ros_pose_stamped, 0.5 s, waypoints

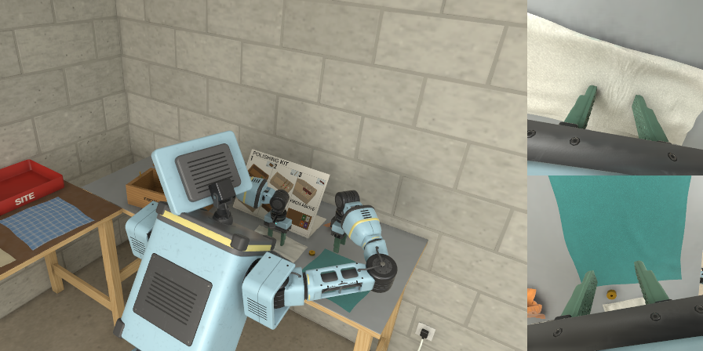R 494 -301 133, 0 -1 -100, -100 0 0, 53. L 515 -11 13, 0 0 -100, 0 100 0, 50. Base. Camera -798 -701 1137, 76 45 -48, 53 -84 6
right_pose: {position: {x: 0.4943, y: -0.3013, z: 0.1333}, orientation: {x: 0.706, y: -0.709, z: 0.003, w: 0.001}}
right_gripper: {position: 0.0527}
left_pose: {position: {x: 0.5150, y: -0.0112, z: 0.0134}, orientation: {x: -0.002, y: 1.000, z: 0.000, w: 0.002}}
left_gripper: {position: 0.0500}
base: {forward: 0.0000, left: 0.0000, turn_left: 0.000}

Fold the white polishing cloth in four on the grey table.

right_pose: {position: {x: 0.4948, y: -0.3012, z: 0.1328}, orientation: {x: 0.705, y: -0.709, z: 0.004, w: 0.001}}
left_pose: {position: {x: 0.5150, y: -0.0112, z: 0.0095}, orientation: {x: -0.002, y: 1.000, z: -0.001, w: 0.001}}
left_gripper: {position: 0.0431}
